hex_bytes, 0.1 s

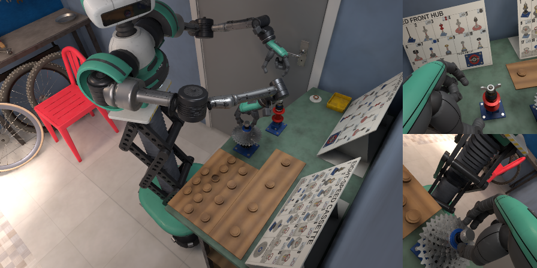R 104 824 788, -3 100 2, -93 -3 38, 31, tips 15 24 125, 23 70 125, 6 70 125, -10 41 66, -22 39 60. L 243 724 978, -19 90 -38, -89 1 46, 40, tips 15 -9 117, 15 -85 118, 6 -43 75, -9 -40 66, -21 -39 60. Base. Camera 995, -8 74 67, 99 10 0

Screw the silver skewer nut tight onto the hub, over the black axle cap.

800800800800800800AD480080080080080080080080080080080080080080080080080080080080080094D800800800800800800800800800800800800800800800800800800
